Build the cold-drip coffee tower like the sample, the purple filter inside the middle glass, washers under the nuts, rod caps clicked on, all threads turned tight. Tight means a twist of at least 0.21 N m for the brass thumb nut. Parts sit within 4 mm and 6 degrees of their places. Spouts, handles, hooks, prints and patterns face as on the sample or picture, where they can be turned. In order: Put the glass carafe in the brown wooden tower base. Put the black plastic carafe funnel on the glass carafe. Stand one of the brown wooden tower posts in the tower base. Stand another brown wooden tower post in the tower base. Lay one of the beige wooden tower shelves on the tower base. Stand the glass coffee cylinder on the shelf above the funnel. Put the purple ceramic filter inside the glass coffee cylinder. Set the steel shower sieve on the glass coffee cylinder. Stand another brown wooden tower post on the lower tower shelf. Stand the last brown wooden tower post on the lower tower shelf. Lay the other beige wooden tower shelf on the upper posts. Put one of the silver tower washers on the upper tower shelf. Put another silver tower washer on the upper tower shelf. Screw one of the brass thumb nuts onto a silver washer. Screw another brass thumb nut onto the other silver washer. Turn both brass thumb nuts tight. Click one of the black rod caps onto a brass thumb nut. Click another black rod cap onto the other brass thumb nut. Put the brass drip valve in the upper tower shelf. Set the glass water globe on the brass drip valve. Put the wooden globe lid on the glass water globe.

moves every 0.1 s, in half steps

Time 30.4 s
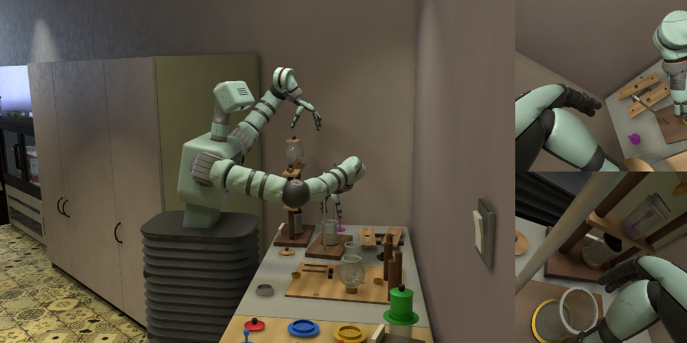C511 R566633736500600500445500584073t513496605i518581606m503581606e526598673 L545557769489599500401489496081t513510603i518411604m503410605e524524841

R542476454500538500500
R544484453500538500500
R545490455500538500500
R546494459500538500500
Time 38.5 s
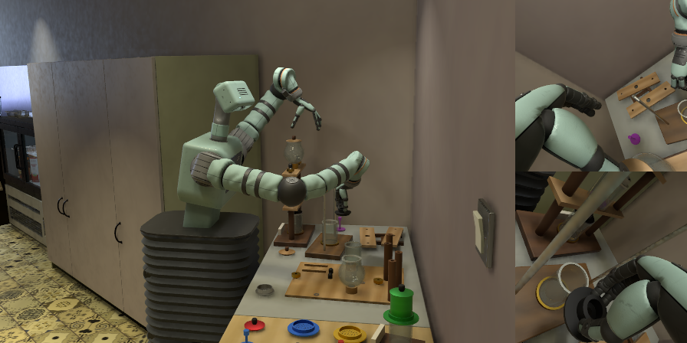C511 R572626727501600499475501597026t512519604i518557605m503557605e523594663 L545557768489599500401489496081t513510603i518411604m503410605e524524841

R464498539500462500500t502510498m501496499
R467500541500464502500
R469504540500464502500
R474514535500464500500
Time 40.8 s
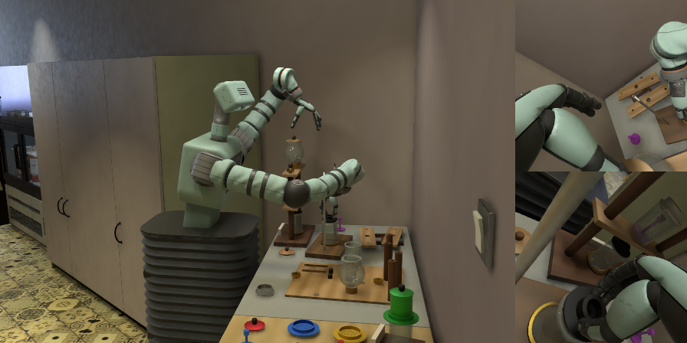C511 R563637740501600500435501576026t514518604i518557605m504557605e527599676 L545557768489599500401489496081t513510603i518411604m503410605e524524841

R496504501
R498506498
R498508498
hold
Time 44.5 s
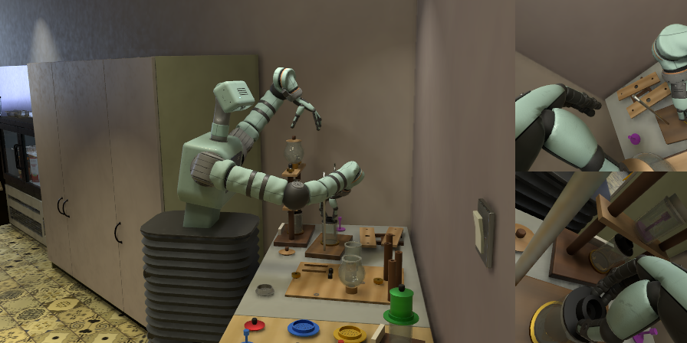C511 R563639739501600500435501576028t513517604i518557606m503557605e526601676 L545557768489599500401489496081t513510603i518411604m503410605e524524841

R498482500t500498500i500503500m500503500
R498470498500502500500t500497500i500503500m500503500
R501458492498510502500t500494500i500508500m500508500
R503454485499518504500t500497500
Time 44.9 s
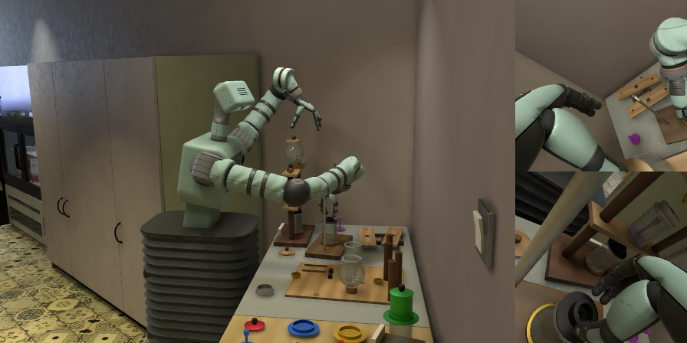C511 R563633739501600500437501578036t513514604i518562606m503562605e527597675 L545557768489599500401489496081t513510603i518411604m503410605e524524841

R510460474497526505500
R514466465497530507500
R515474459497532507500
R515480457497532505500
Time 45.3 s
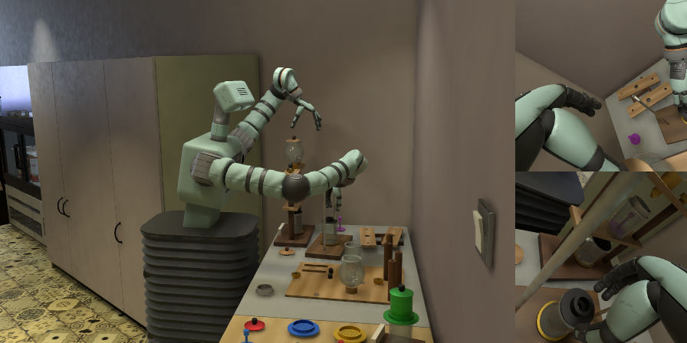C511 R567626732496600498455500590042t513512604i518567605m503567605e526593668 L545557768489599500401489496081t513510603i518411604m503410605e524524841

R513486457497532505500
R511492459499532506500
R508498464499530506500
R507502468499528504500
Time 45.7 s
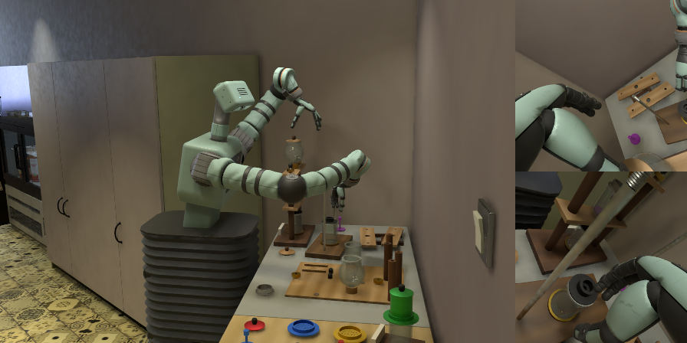C511 R569625723491600498478500598042t513512604i518567605m503567605e522592661 L545557768489599500401489496081t513510603i518411604m503410605e524524841

R502504477499522504500
R499504486500516502500
R499502492500508500500
R498500498
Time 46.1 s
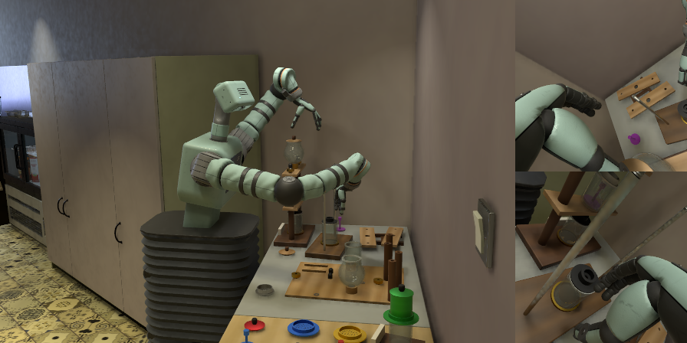C511 R570626719489599499491500600042t513512604i518567605m503567605e520593657 L545557768489599500401489496081t513510603i518411604m503410605e524524841

hold
hold
hold
Rt500497501i499503501m500496498
Rt500491501i498511501m501482489
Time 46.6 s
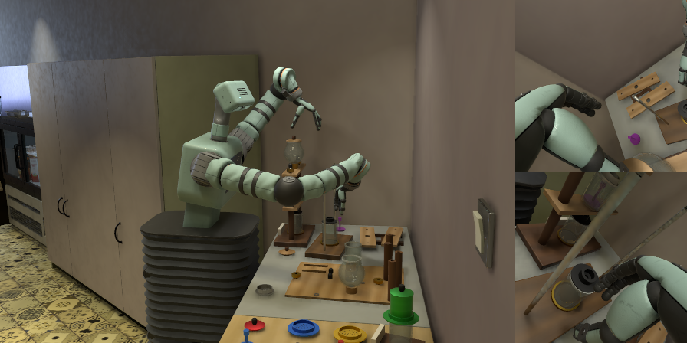C511 R570626720489599499490500600043t513511605i518568606m503566605e520593658 L545557768489599500401489496081t513510603i518411604m503410605e524524841

Rt500483500i496517499m501472473
Rt500482498i496517497m501477466
Rt500486498i497512498m501488473
Rm501497484
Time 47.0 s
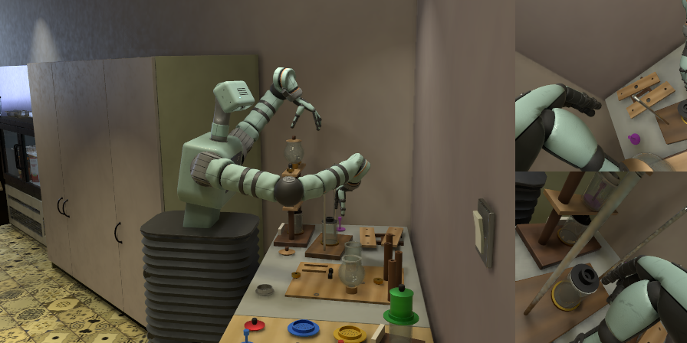C511 R570626720489599499490500600057t513493604i514587604m505537571e520593658 L545557768489599500401489496081t513510603i518411604m503410605e524524841

hold
Rm500500496
hold
R498496498500502500500t500503501i500492502
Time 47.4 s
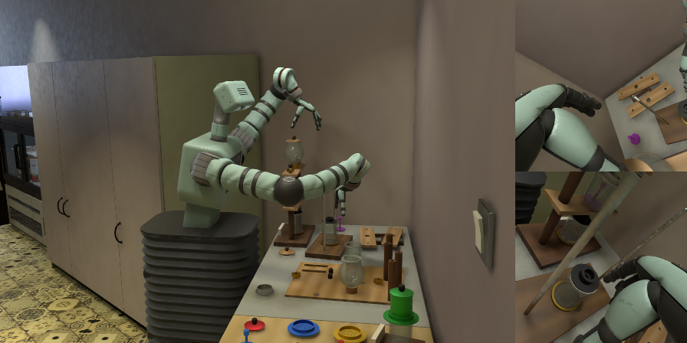C511 R570626720489599499491500600061t513489603i513589604m505536563e520593658 L545557768489599500401489496081t513510603i518411604m503410605e524524841

R503492491500508502500t500508501i500486501
R507486482499516506500t500511501i500484501
R513482473499524508500t499512500i499488500
R518480464501530508500t499511500i499488500
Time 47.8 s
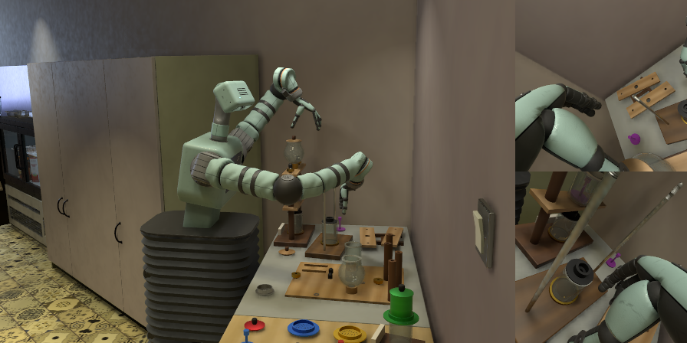C511 R573624715484599501505500600039t513502605i513571605m505536563e519591656 L545557768489599500401489496081t513510603i518411604m503410605e524524841

R519478460502534510500t500512500i500494500
R519478458502536510500t500513500i500495500
R519478456502536510500t501500500
R519480456502536510500t500502500i500493500m500500499
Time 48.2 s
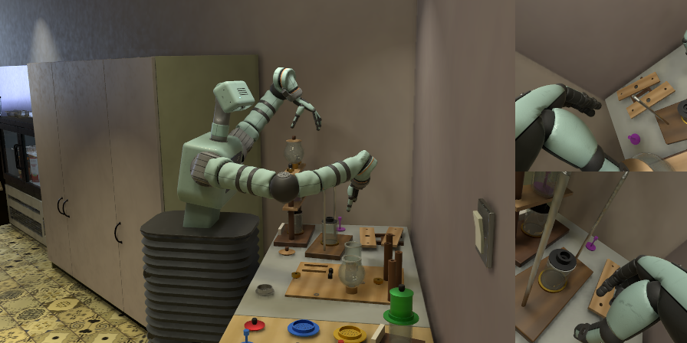C511 R577619706477597507531500595027t513511605i513564605m505536563e517588651 L545557768489599500401489496081t513510603i518411604m503410605e524524841

R519482456504536509500t500501500i500497500m501500500
R518482454506536509500t500504500
R519484456506536509500t500501500
R519486456506536509500t500504499i500496499m500500499
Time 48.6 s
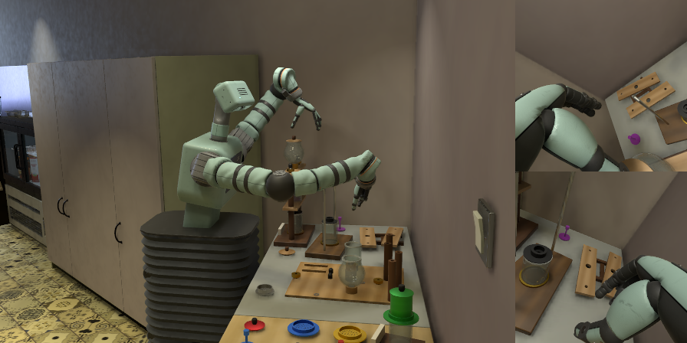C511 R582616696473595518556500583023t513514605i513562605m506536562e514586647 L545557768489599500401489496081t513510603i518411604m503410605e524524841

R516486454506534509500t500502500i500501500m499500500
R516486454505534507500t500503500i500498500
R517488456507536507500t500501500i500502500e487490486
R514490455509536506500
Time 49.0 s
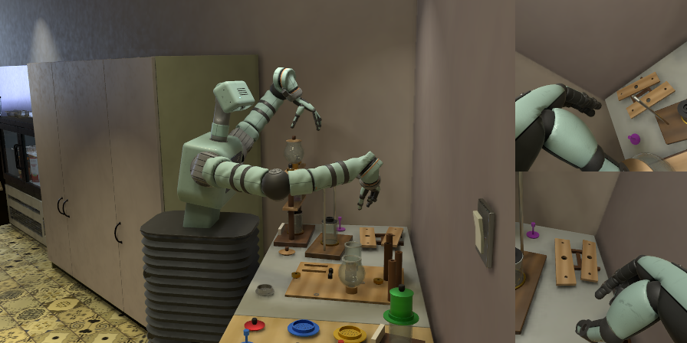C511 R586614686474592530576500565019t513517604i513561605m505536562e510584644 L545557768489599500401489496081t513510603i518411604m503410605e524524841

R514492455509536506500i500502500
R514494455509536504500
R514496455509536504500
R514496455509536504500
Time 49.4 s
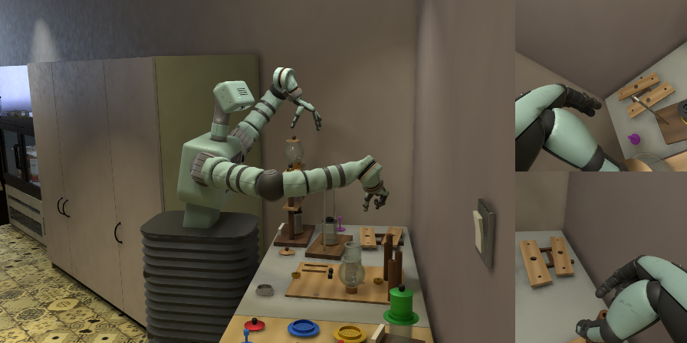C511 R590613676480588543591500541020t513517604i513562605m505536562e506584640 L545557768489599500401489496081t513510603i518411604m503410605e524524841

R515500457509536503500
R513504457511536502500
R511506457511536502500
R509510458511536502500
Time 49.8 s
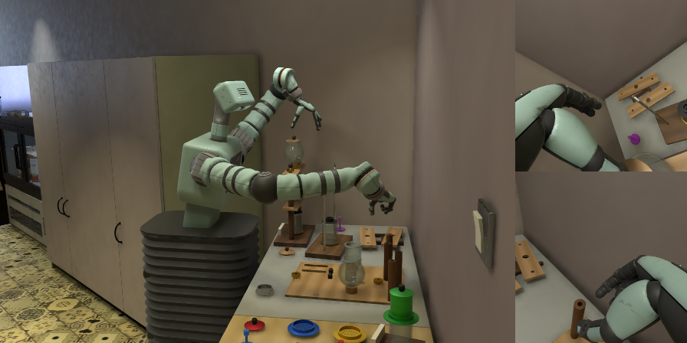C511 R594615667492584554599500515020t513517604i513562605m505536562e502584637 L545557768489599500401489496081t513510603i518411604m503410605e524524841

R509514462510536500500
R508520464510536498500
R507526468510536498500e479506487
R504532475512536498500
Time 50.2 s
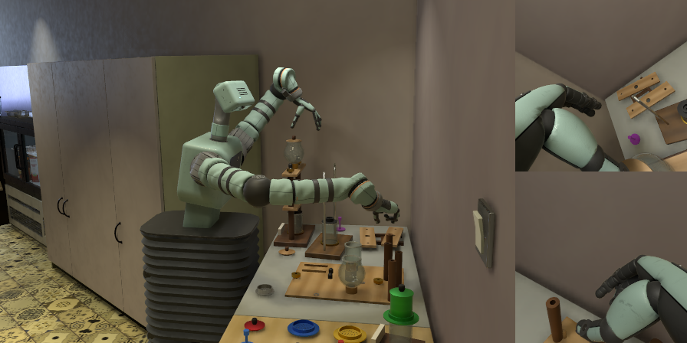C511 R597620659508579561599500487020t513517604i513562605m505536562e497586633 L545557768489599500401489496081t513510603i518411604m503410605e524524841

R501536484510534498500
R498538490510532498500
R497532496506522497500
R496524501504512497500
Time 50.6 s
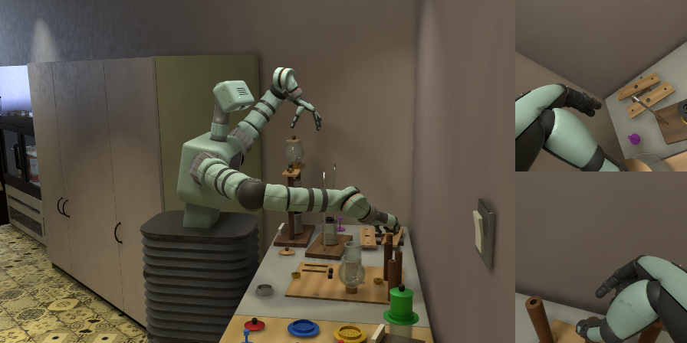C511 R597629657521575563595500468020t513517604i513562605m505536562e493588631 L545557768489599500401489496081t513510603i518411604m503410605e524524841

R498512502
hold
hold
hold
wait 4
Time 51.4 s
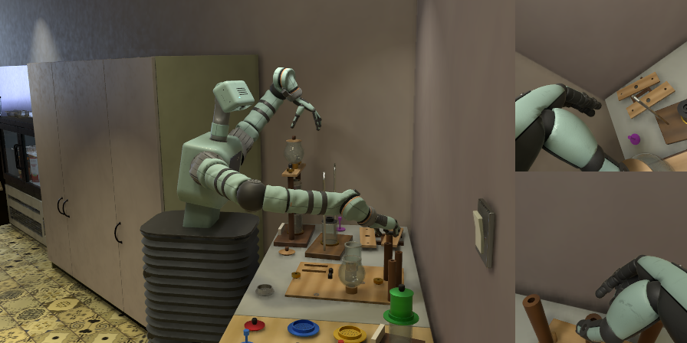C511 R598630657522574563594500467020t513517604i513562605m505536562e492588630 L545557768489599500401489496081t513510603i518411604m503410605e524524841

R500508502
R502520502498500500500
R502528502
R500532502
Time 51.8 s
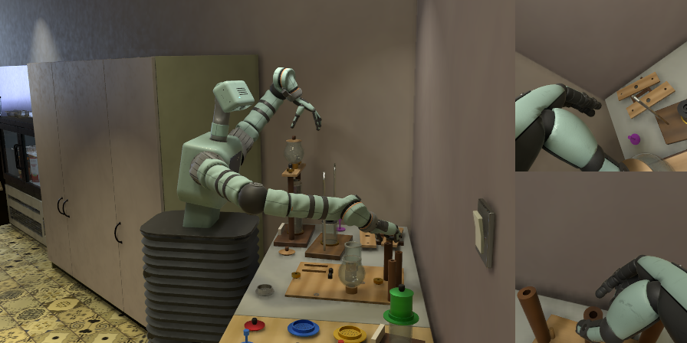C511 R598635657522575563594500467020t513517604i513562605m505536562e493591631 L545557768489599500401489496081t513510603i518411604m503410605e524524841

R498530500500500500500
R496526501
R496520503
R498514502
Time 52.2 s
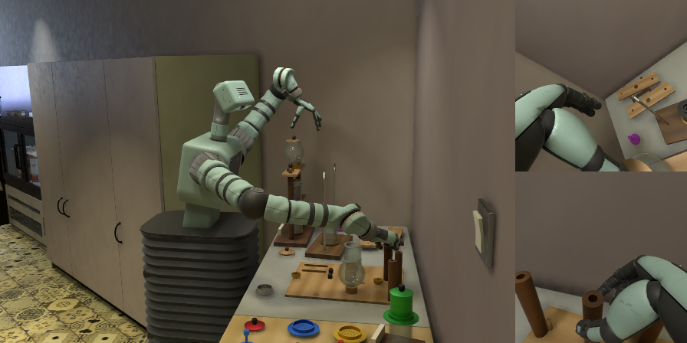C511 R598641657522575563594500467020t513517604i513562605m505536562e494595632 L545557768489599500401489496081t513510603i518411604m503410605e524524841

hold
R498498502
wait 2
Rt500505500i500495500
Rt500511500i500490500
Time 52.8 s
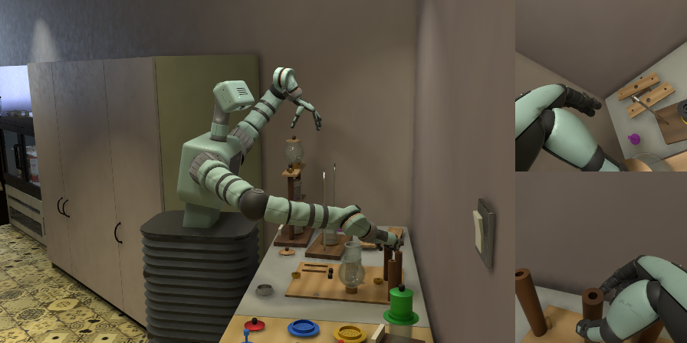C511 R598642657522575563594500467019t513517604i513561605m505536562e494596632 L545557768489599500401489496081t513510603i518411604m503410605e524524841

Rt500503500i500498500
Rt500507499i501494499m500500498
Rt500502500i500496500m501500500
Rt500503500m500500501
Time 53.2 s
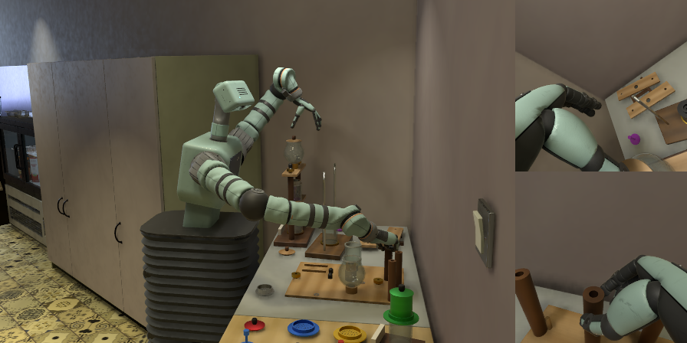C511 R598642657522575563594500467009t513524604i513555605m505536561e494596632 L545557768489599500401489496081t513510603i518411604m503410605e524524841

Rt499500500i499500500m500500501
Rt500505498i500496498m500500498
Rt500507498i501494498
Rt501508498i501493498m500500497
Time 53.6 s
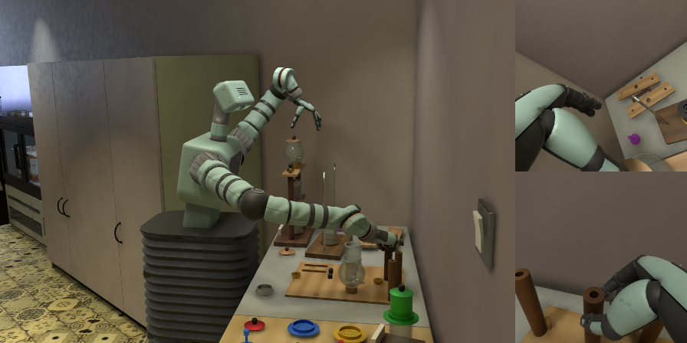C511 R598642657522575563594500467008t513525604i513554605m505536561e494596632 L545557768489599500401489496081t513510603i518411604m503410605e524524841

Rm500500497
hold
Rm500500497
hold
hold
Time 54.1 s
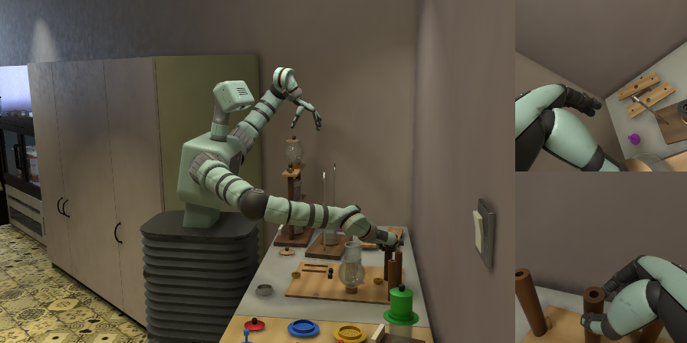C511 R598642657522575563594500467008t513525604i513554605m506537557e494596632 L545557768489599500401489496081t513510603i518411604m503410605e524524841

R498482502m500500497
R498468502
R496456503
R496448503e503470495
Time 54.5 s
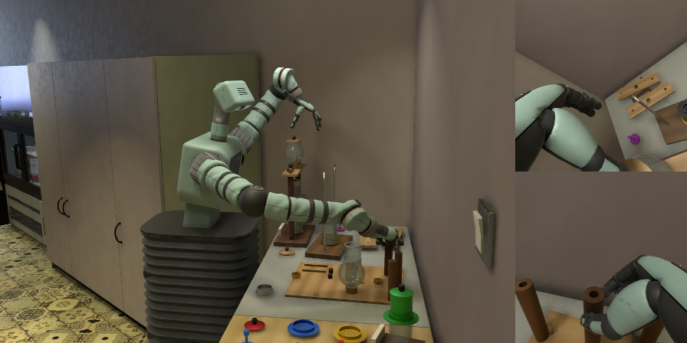C511 R598637657522575563594500467008t513525604i513554605m506537554e493593632 L545557768489599500401489496081t513510603i518411604m503410605e524524841

R501438506500494500500t500507498m500501499e508472501
R506430511500486500500e516480507
R512422524500482500500
R519416535500480500500
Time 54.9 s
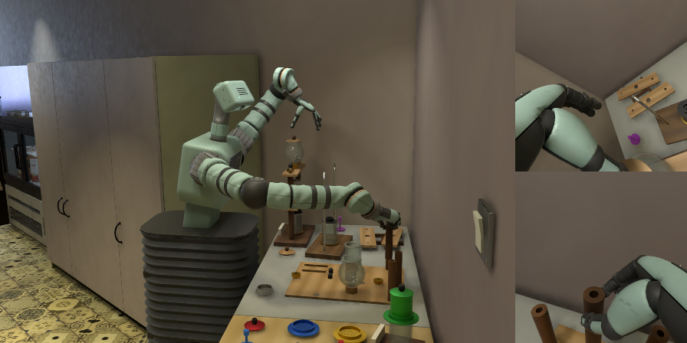C511 R600622659516575565597500475008t513525604i513554605m506537553e496587632 L545557768489599500401489496081t513510603i518411604m503410605e524524841

R521414549500478500500
R523414559500476500500
R522416567500476500500
R519422574500478500500
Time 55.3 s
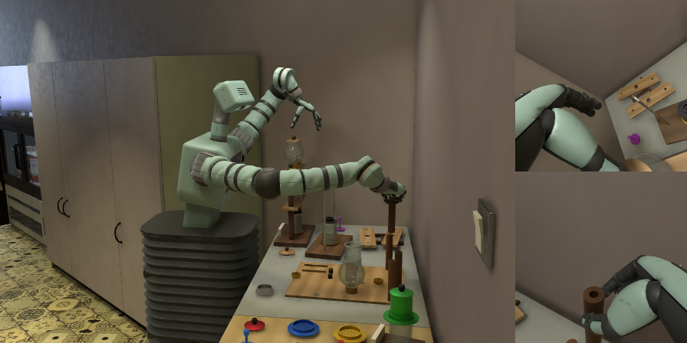C511 R604604671505575566600500493008t513525604i513554605m506538553e506581639 L545557768489599500401489496081t513510603i518411604m503410605e524524841

R516424576500478498500
R512426579500478498500
R507428582500478500500
R503430583500476500500
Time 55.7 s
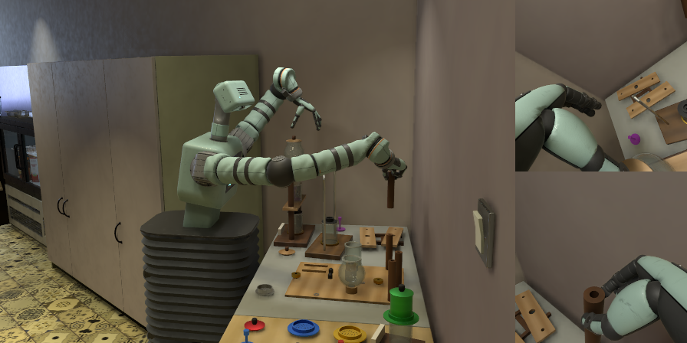C511 R607589688493575566600500510008t513525604i513554605m506538553e515574650 L545557768489599500401489496081t513510603i518411604m503410605e524524841

R497432584500476498500
R491434585500478498500e532460555
R487434586500478500500e527466560
R481436585500478500500e532474563
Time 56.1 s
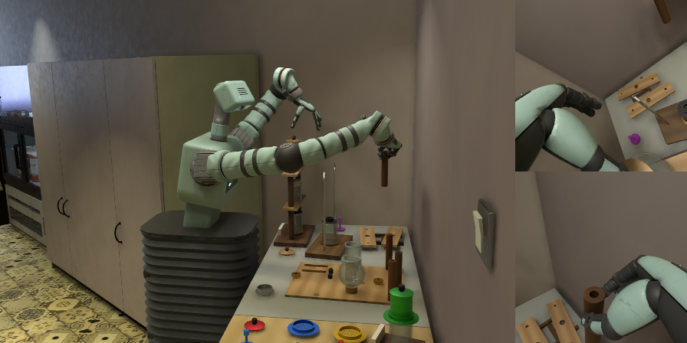C511 R606575707482575564596500527008t513525604i513554605m506538553e522566662 L545557768489599500401489496081t513510603i518411604m503410605e524524841

R475440586500476500500
R470442585500476500500
R464444584502478500500e516480554
R458446583502478500500e516488554
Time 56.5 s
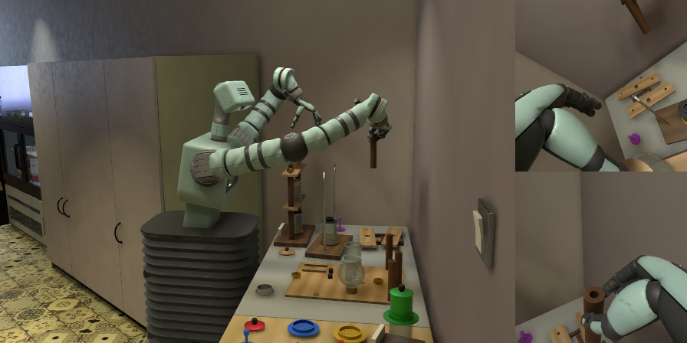C511 R599562725471575560590500544008t513525604i513554605m506538553e526561674 L545557768489599500401489496081t513510603i518411604m503410605e524524841

R452450582500476500500
R448452583500476500500
R441456580500478500500
R437462576500478500500e506494533
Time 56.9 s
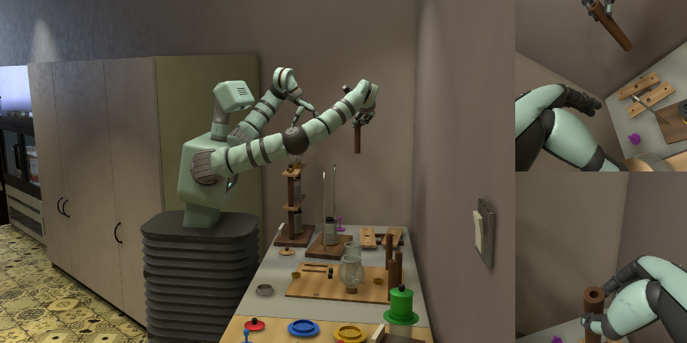C511 R588552743461575553581500559008t513525604i513554605m506538553e527557682 L545557768489599500401489496081t513510603i518411604m503410605e524524841

R437472568502478500500
R440484562502480500500
R448498548500484500500
R459512532500488500500
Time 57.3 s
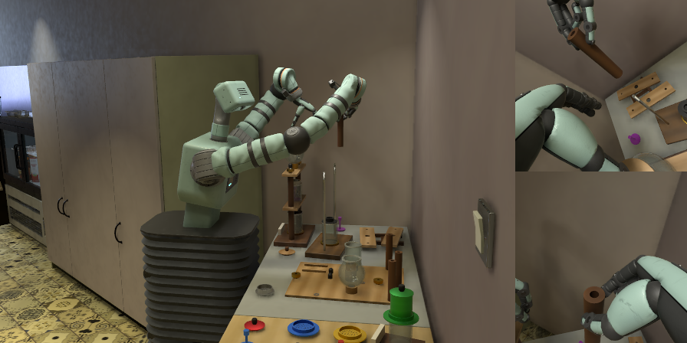C511 R575549757454575547571500570008t513525604i513554605m506538553e528558686 L545557769489599500401489496081t513510603i518411604m503410605e524524841

R473526519502490502500
R483534509502492502500
R492536501500494500500
R496530499
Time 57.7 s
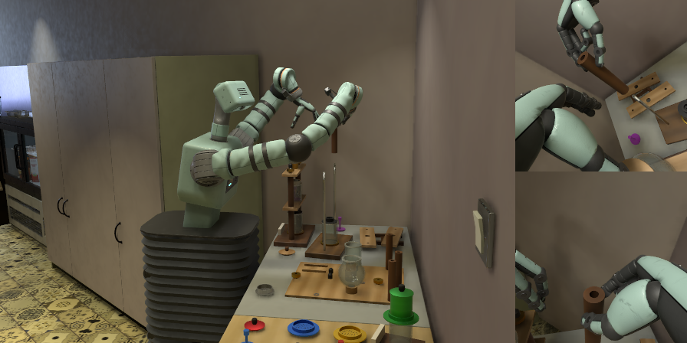C511 R572557759451575545567500574008t513525604i513554605m506538553e530564684 L545557768489599500401489496081t513510603i518411604m503410605e524524841

R496516501
hold
hold
hold
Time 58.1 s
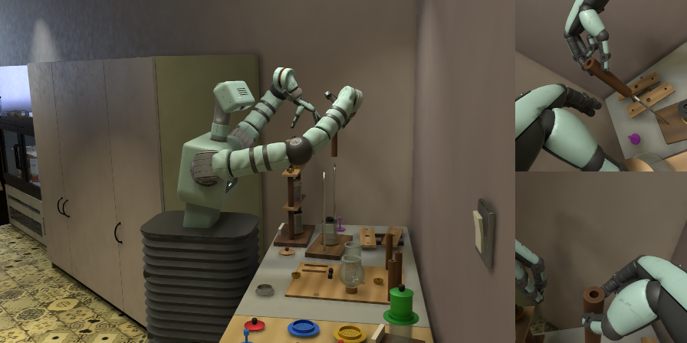C511 R572559759451575544567500574008t513525604i513554605m506538553e530566683 L545557768489599500401489496081t513510603i518411604m503410605e524524841

hold
hold
R497496496
R495498495
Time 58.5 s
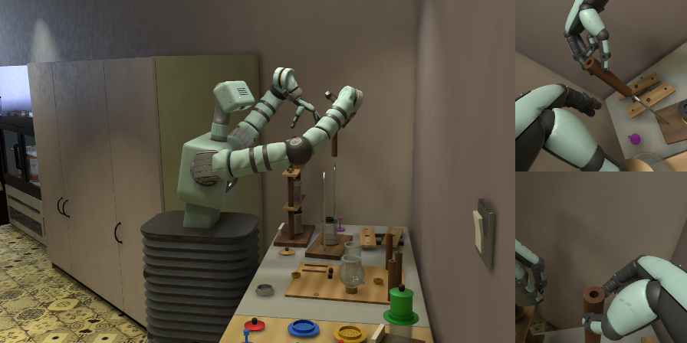C511 R572559759451575544567500574008t513525604i513554605m506538553e530566683 L545557768489599500401489496081t513510603i518411604m503410605e524524841

hold
hold
R498496498
hold
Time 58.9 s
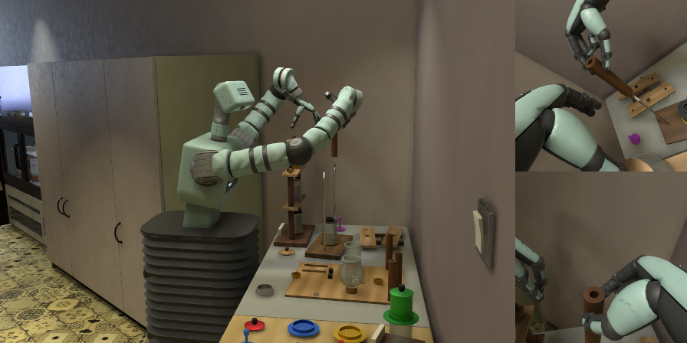C511 R572559759451575545567500574008t513525604i513554605m506538553e530566683 L545557768489599500401489496081t513510603i518411604m503410605e524524841

R498502500
R498512500
R498520500
R500520500
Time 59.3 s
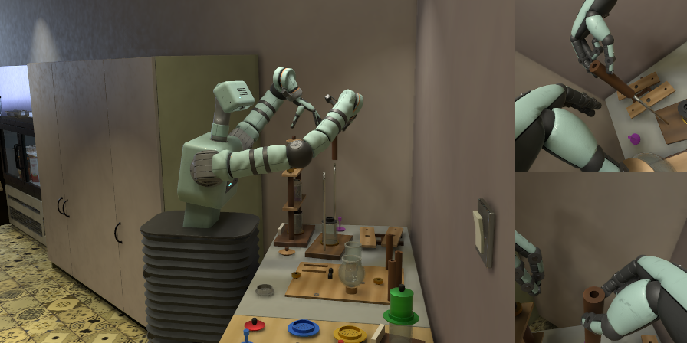C511 R572563759451575544567500574008t513525604i513554605m506538553e530568682 L545557768489599500401489496081t513510603i518411604m503410605e524524841

R498516500
R496508499
R498502498
R498500498
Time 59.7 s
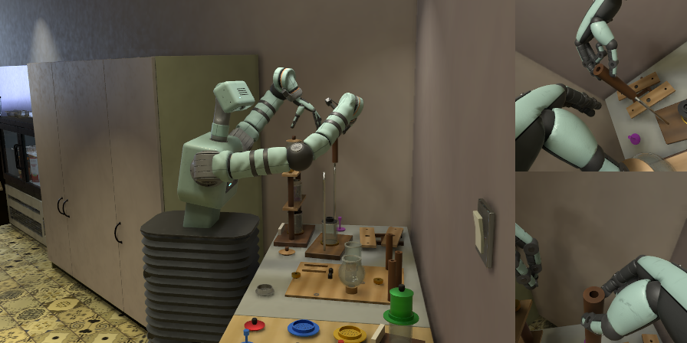C511 R572565759451575544567500574008t513525604i513554605m506538553e530570681 L545557768489599500401489496081t513510603i518411604m503410605e524524841

hold
hold
hold
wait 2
R496498499
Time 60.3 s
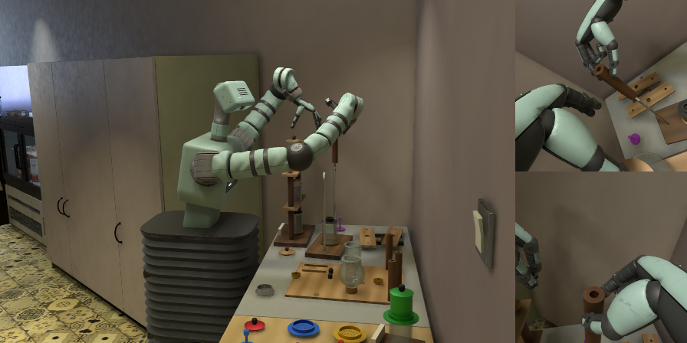C511 R572565759451575544567500574008t513525604i513554605m506538553e530570681 L545557768489599500401489496081t513510603i518411604m503410605e524524841

R496500499
R496502499
R496504501
R496506501
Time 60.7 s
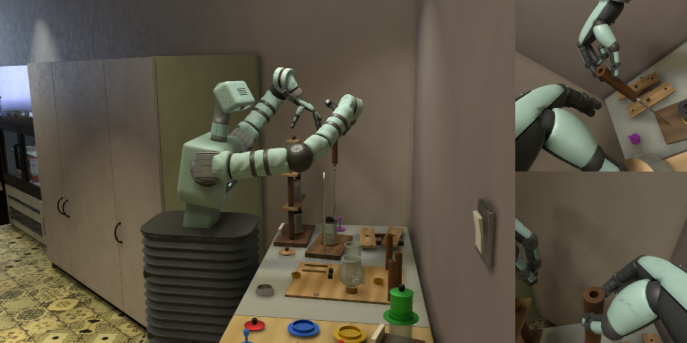C511 R572566759451575545567500574008t513525604i513554605m506538553e530571681 L545557768489599500401489496081t513510603i518411604m503410605e524524841

hold
hold
hold
R498510498
R498526498
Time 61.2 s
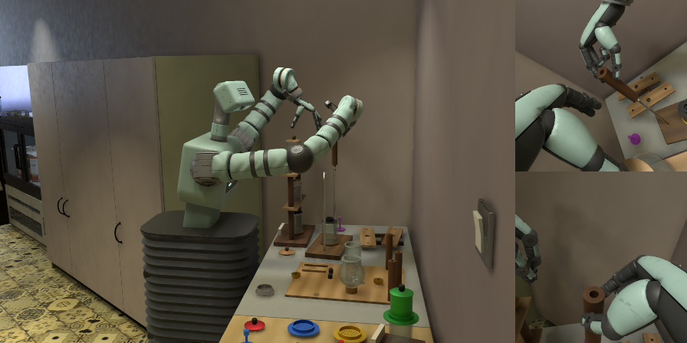C511 R572568759451575544567500574008t513525604i513554605m506538553e530573680 L545557768489599500401489496081t513510603i518411604m503410605e524524841

R498538498
R498546498
R498560498
R496572499
